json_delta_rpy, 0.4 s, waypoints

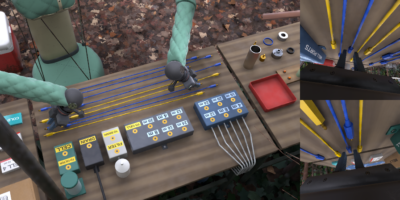R 771 -236 27, -10 -63 -77, 99 -15 0, 22. L 879 482 28, 9 64 -77, -99 14 1, 22. Camera 1548 -171 1305, -46 27 -85, 47 88 2

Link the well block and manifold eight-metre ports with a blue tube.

{"right": {"position": {"x": -0.5, "y": -0.5, "z": -12.7}}, "left": {"position": {"x": 0.7, "y": 1.0, "z": -12.7}, "rotation": {"roll": 0.0, "pitch": -0.1, "yaw": -0.1}}}
